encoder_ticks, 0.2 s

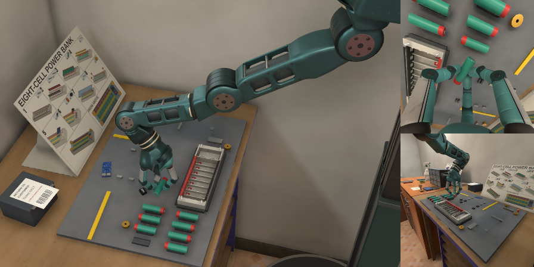R joints -16 53 23 15 -113 23, 528 156 74, 0 0 -100, 100 -10 0, 14, tips 0 -23 153, 10 6 149, -10 6 149. Torso joints 823. Base. Camera 78 1124 1267, 23 -69 -68, -95 -31 0
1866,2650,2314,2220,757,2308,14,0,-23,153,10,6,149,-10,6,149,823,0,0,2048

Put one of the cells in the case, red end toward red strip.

1878,2685,2240,2024,760,2013,0,0,-11,147,3,2,146,-4,3,146,823,0,0,2048
